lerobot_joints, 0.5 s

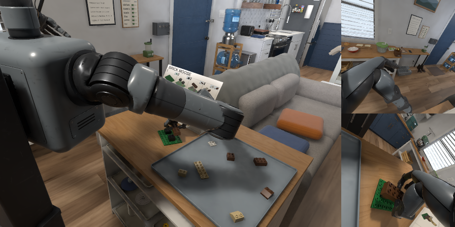R joints 34 60 -53 78 -64 63 64, 521 -195 70, 24 14 -96, -38 92 4, 14, tips 16 25 108, 26 66 110, 6 45 64, -13 42 57. L joints -28 78 64 134 -111 84 -73, 440 349 468, 66 -33 -67, -41 -91 5, 96, tips 17 13 122, 29 -106 123, 6 -107 125, -18 -107 121. Torso joints 754. Base. Camera -263 -501 617, 81 34 -48, 41 -91 4
{"right_j1.pos": 34.3, "right_j2.pos": 60.1, "right_j3.pos": -52.7, "right_j4.pos": 77.8, "right_j5.pos": -63.8, "right_j6.pos": 63.1, "right_j7.pos": 64.4, "right_grip.pos": 15, "right_thumb_x.pos": 16.1, "right_thumb_y.pos": 24.9, "right_thumb_z.pos": 107.8, "right_index_x.pos": 25.7, "right_index_y.pos": 66.5, "right_index_z.pos": 109.6, "right_middle_x.pos": 5.6, "right_middle_y.pos": 44.8, "right_middle_z.pos": 63.6, "right_ring_x.pos": -13.5, "right_ring_y.pos": 42.0, "right_ring_z.pos": 56.7, "left_j1.pos": -27.7, "left_j2.pos": 78.0, "left_j3.pos": 64.2, "left_j4.pos": 134.3, "left_j5.pos": -111.0, "left_j6.pos": 84.1, "left_j7.pos": -72.8, "left_grip.pos": 100, "left_thumb_x.pos": 16.8, "left_thumb_y.pos": 12.6, "left_thumb_z.pos": 122.0, "left_index_x.pos": 29.1, "left_index_y.pos": -106.0, "left_index_z.pos": 123.5, "left_middle_x.pos": 5.6, "left_middle_y.pos": -106.9, "left_middle_z.pos": 124.6, "left_ring_x.pos": -18.0, "left_ring_y.pos": -107.0, "left_ring_z.pos": 121.0, "t1.pos": 754.3, "forward.pos": 0.0, "left.pos": 0.0, "turn_left.pos": 0.0}

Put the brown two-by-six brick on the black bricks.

{"right_j1.pos": 38.6, "right_j2.pos": 51.3, "right_j3.pos": -55.1, "right_j4.pos": 67.9, "right_j5.pos": -63.2, "right_j6.pos": 68.7, "right_j7.pos": 55.5, "right_grip.pos": 0, "right_thumb_x.pos": 19.8, "right_thumb_y.pos": 46.4, "right_thumb_z.pos": 98.3, "right_index_x.pos": 23.7, "right_index_y.pos": 44.5, "right_index_z.pos": 96.8, "right_middle_x.pos": 5.6, "right_middle_y.pos": 44.3, "right_middle_z.pos": 64.2, "right_ring_x.pos": -13.3, "right_ring_y.pos": 41.7, "right_ring_z.pos": 56.9, "left_j1.pos": -27.7, "left_j2.pos": 77.9, "left_j3.pos": 64.1, "left_j4.pos": 134.3, "left_j5.pos": -111.0, "left_j6.pos": 84.0, "left_j7.pos": -72.9, "left_grip.pos": 100, "left_thumb_x.pos": 16.8, "left_thumb_y.pos": 12.6, "left_thumb_z.pos": 122.0, "left_index_x.pos": 29.1, "left_index_y.pos": -105.9, "left_index_z.pos": 123.5, "left_middle_x.pos": 5.6, "left_middle_y.pos": -106.9, "left_middle_z.pos": 124.6, "left_ring_x.pos": -18.0, "left_ring_y.pos": -107.0, "left_ring_z.pos": 121.0, "t1.pos": 754.4, "forward.pos": 0.0, "left.pos": -0.1, "turn_left.pos": 0.0}
